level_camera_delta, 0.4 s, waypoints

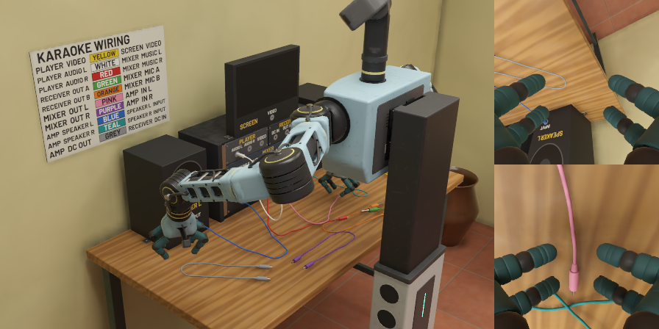R 321 999 1923, 0 100 0, -83 0 56, 33, tips 19 -24 109, 19 25 110, -19 24 109, -19 -24 109. L -182 824 1289, -9 95 29, -95 0 -30, 57, tips 19 36 119, 19 -37 119, -19 -37 119, -19 36 119. Base. Camera 1015, 0 41 91, 100 1 0

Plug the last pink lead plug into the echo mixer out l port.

R499511499499503501490t500505500i500496500m500495500r500505500 L500500499500499499501t500500500i500500500m500499501r500500500 B500500500
